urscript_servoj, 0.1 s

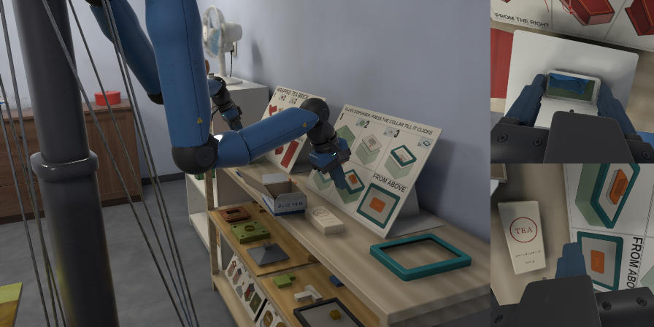R joints 3 -3 107 0 -78 -86, 508 -240 113, 42 -2 -91, 90 -13 42, 0. L joints 26 28 63 15 -74 -43, 633 424 102, 38 -10 -92, -25 -97 0, 71. Torso joints 798. Base. Camera -301 -987 520, 53 79 -30, 82 -57 -4
servoj([0.0606, -0.0577, 1.8617, 0.0063, -1.3663, -1.4980]) # right
rq_move(255) # right
servoj([0.4557, 0.4901, 1.0997, 0.2669, -1.2872, -0.7497]) # left
rq_move(63) # left
set_torso([0.798])
set_base([0.000, 0.000, 0.0000])

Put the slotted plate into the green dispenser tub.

rq_move(252) # right
servoj([0.4547, 0.4906, 1.0991, 0.2631, -1.2867, -0.7496]) # left
rq_move(19) # left
set_base([0.000, 0.000, 0.0001])
